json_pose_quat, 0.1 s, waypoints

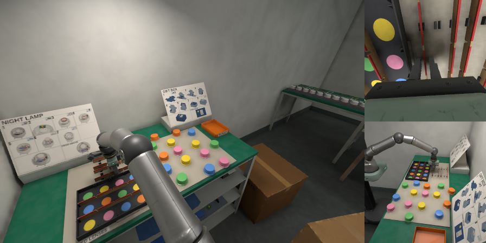R 701 126 31, 0 0 -100, 100 -1 0, 18. Base. Camera 9 103 708, 73 -45 -52, -52 -85 0
{"arm": {"position": [0.701, 0.126, 0.031], "rotation": [0.001, -0.709, -0.705, 0.002], "gripper": 0.018}, "base": [0.000, 0.000, 0.000]}

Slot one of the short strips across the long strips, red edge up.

{"arm": {"position": [0.701, 0.127, 0.032], "rotation": [0.000, -0.709, -0.705, -0.001], "gripper": 0.000}}
